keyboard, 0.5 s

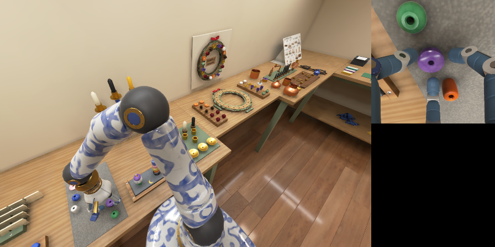R -324 654 212, -1 100 0, -98 -1 19, 43, tips 0 -30 146, 26 15 146, -26 15 147. Base. Camera 682, 0 69 72, 100 0 0

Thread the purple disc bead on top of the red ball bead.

> f8 x3 thumb 0 2 0 index -2 -1 0 middle 3 -2 0
